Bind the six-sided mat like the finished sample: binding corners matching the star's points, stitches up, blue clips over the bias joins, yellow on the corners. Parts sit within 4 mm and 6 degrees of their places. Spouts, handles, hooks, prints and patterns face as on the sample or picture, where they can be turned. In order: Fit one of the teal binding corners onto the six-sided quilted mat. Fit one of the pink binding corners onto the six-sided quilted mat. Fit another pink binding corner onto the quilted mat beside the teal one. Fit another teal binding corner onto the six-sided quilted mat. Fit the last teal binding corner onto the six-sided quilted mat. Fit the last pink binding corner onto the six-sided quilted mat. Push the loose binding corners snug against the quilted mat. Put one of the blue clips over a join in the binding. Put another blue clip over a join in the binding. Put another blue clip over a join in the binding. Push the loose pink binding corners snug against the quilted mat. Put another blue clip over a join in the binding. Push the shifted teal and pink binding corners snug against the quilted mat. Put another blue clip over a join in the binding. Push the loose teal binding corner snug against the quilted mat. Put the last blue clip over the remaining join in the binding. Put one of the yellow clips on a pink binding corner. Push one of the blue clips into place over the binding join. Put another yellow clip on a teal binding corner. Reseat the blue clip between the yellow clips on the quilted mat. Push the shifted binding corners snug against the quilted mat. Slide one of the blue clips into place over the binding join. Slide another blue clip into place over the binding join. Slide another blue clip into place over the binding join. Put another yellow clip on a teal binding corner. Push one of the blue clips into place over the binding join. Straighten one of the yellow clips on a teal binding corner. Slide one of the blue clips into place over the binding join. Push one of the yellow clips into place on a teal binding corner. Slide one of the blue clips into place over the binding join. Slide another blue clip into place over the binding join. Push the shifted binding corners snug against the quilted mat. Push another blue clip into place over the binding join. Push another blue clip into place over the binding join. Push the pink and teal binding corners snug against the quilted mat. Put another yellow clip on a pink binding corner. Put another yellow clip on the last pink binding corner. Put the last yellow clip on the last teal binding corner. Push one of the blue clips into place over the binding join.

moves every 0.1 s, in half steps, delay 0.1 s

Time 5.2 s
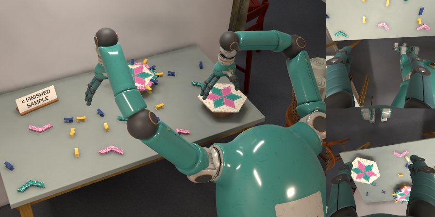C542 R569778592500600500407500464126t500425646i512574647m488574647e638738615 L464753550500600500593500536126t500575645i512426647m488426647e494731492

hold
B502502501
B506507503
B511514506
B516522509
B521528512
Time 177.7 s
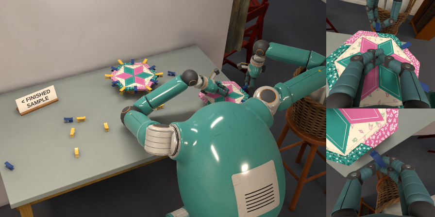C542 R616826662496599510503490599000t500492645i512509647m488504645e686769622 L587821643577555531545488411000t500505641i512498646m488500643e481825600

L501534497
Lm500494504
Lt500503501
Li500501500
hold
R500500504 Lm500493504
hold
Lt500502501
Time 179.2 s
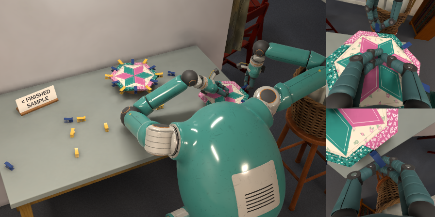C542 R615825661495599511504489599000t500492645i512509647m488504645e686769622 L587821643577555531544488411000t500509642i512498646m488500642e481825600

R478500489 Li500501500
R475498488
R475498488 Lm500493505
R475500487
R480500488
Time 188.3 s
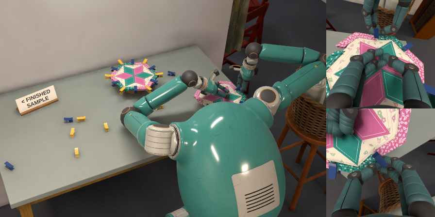C542 R606825656494599511503489599000t500495644i512513648m488503645e682767628 L587822643577556530544487411000t500513644i512498646m488508637e481825600

Ri500489496
Ri500490496
Rt500504498
Rt500505498i500489496m500498499
Rt500506497i500488495m500497498
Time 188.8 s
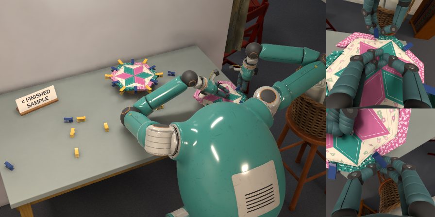C542 R606825656495599511504489599000t500494645i512513648m488504645e682767628 L587822643577556530544487411000t500513644i512498646m488508637e481825600

hold
Rm500497499
hold
hold
hold
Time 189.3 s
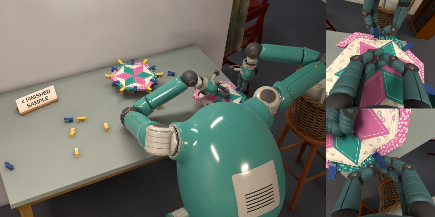C542 R606825656495599511504489599000t500494644i512512648m488503645e682767628 L587822643577556530544487411000t500513644i512498646m488508637e481825600

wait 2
R501500502t500504498i500491497m500498499
R502500504t500501499i500497499m500499500
R505502504t500499500i500501500m500501500
R508502507t500498500i500502500m500502500 L501528502
R513502511t500497500i500504500m500504500 L501506502
R520500516t500496500i500505500m500505500 L501482502
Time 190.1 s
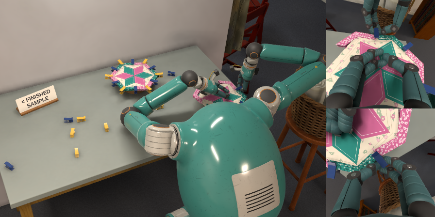C542 R607825656494599511503489599000t500492645i512514648m488504645e682767627 L587822643577556530544487411000t500513644i512498646m488507637e481825600

R524488519t500487500i500510499m500514501 L500474504
R522476520500498500500t500487501i500507499m500515502 L500478500t500497500i500501500m500494503e495480507
R510468522499488498500 L486486487t500493498i500503498m500503499e483488498
R495466525498476496500i500501499m500507501 L474488478t500505502i500497501m500499501
R480476534499458494500t500498500 L479492482t500503502i500497501m500500501
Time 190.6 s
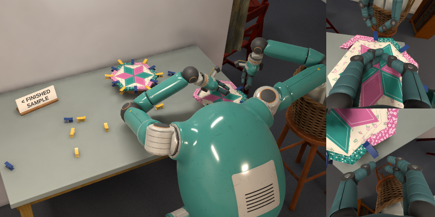C542 R612820662494599510498490599025t500479645i512522647m488519647e683767626 L585817641576558530544487411000t500509643i512499645m488494646e479821601

R469492539498446492500m500502500 Lm500499501
R464506542495438491500t500499500 Lm500501500
R460514544493436492500 Lt500498500
R462520543494438494500 Lm500502500
R466522539495444496500e456488540 Lt500497500m500499500
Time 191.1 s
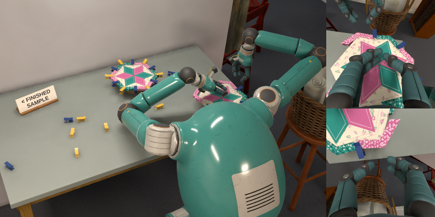C542 R603819673498600504447496585027t500477645i512522647m488522647e671764640 L583817640576558530544487411000t500512645i512496646m488494647e478821600

R473520526496456497500 Lt500497500m500499500
R479516511499470498500 Lm500499500
R487516493499486498500 Lt500497500
R491514484 Lt500497500
R495508487 Lt500498499i500502499m500503499
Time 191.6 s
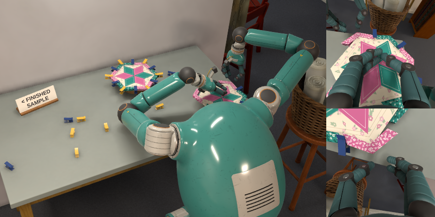C542 R597824676500600501425499566027t500477645i512522647m488522647e666762645 L583817640576558530544487411000t500508645i512496646m488493647e478821600

Lt500496498i500505498m500506498
R499500498 Lt500493497i500507497m500508497
hold
Lt500499500i500501500m500501500
Le479466502
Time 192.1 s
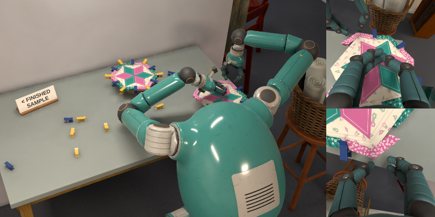C542 R597825675500600501425499566027t500477645i512522647m488522647e666762645 L583817640576558530544487411000t500506644i512498646m488497646e478821600

Le461432508
R500502500500498500500 Le456414508
L498500501e463412507
Le470412503
L498500501e478412501
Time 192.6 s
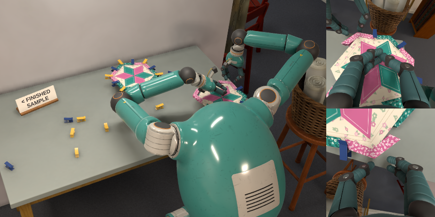C542 R597825675500600501425499566027t500477645i512522647m488522647e666762645 L583817640576558530544488411000t500507645i512497646m488497646e470805602

Le484408500
L498500501500498500500e493410499
Le498412496
Le504418495
Le502444495
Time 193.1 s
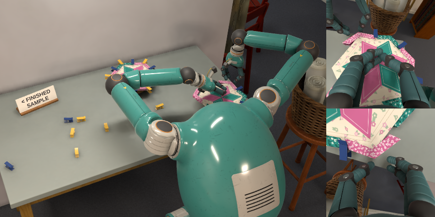C542 R597825675500600501425499566027t500477645i512522647m488522647e666763645 L583817640576558530545488411000t500507645i512497646m488497646e467777602

hold
hold
R500502500 L500502500
hold
Rt500501500i500499500m500499500
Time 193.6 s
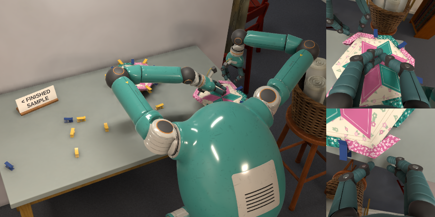C542 R597825675500600501425499566027t500477645i512522647m488522647e666762644 L583817640576558530545487411000t500507645i512497646m488497646e467774601

Rt500507498i500495498m500494498
Rt500504500i500496500m500496500
Rt500508497i500494498m500493498
Rt500498501i500501501m500501501
Rt500502500i500499500m500498500
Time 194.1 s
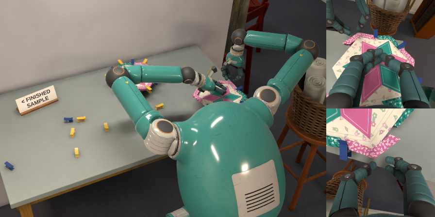C542 R597825675500600501425499566018t500482645i512518646m488517646e666762645 L583817640576558530545488411000t500507645i512497646m488497646e467774601

Rt500497502i500502501m500502501
Ri500500501
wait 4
R499500498
hold
hold
R504500498500506500500
R505500497500512500500
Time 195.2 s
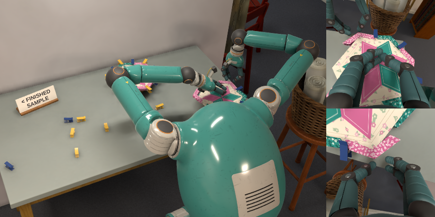C542 R597825674500600501426499567020t500481646i512518647m488518647e666762644 L583817640576558530545488411000t500507645i512497646m488497646e467774601

R507500496500516500500
R506500494498518501500
R505500493498518501500
R503500494500518500500 L500502500
R500500491499516498500 L500510500
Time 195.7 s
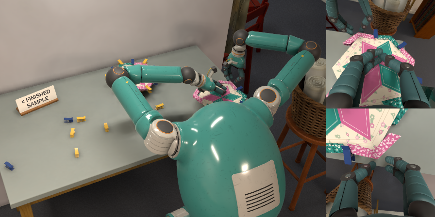C542 R598825673499600500436499577020t500481646i512518647m488518647e668762643 L583817640576558530545488411000t500507645i512497646m488497646e467774601

R497500486499512498500 L501518497
R493500488500504500500 L503522496
R493500490500496500500 L503520496
R493500492500492500500 L501518497
R494500494500492500500 L499516498
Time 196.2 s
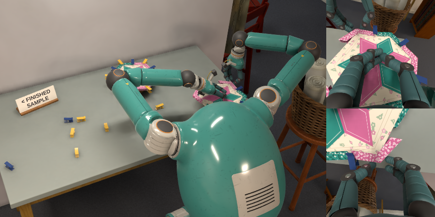C542 R597825670500600500440500580020t500481646i512518647m488518647e667762643 L583821639576557530545488411000t500507645i512497646m488497646e467778602

R495500496500492500500 L499516498
R495502498500492500500
R495502498498492501500
R496500497498492501500
R496500497500492500500
